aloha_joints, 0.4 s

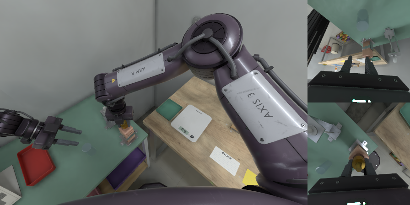R joints 112 -15 -123 80 -55 27 8, 434 121 122, -1 -1 -100, -1 -100 1, 36. L joints -43 80 38 112 -72 35 21, 360 304 167, 3 -72 -70, 100 3 0, 40. Torso joints 822. Base. Camera 131 -1 648, 64 -5 -77, -8 -100 0
[-0.752, 1.403, 0.659, 1.948, -1.259, 0.608, 0.359, 0.36, 1.949, -0.267, -2.142, 1.399, -0.958, 0.470, 0.146, 0.33, 0.822, 0.000, 0.000, 0.000]

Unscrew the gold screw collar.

[-0.752, 1.405, 0.658, 1.947, -1.258, 0.608, 0.360, 0.36, 1.949, -0.258, -2.140, 1.407, -0.956, 0.461, -0.820, 0.00, 0.821, 0.000, 0.000, 0.000]
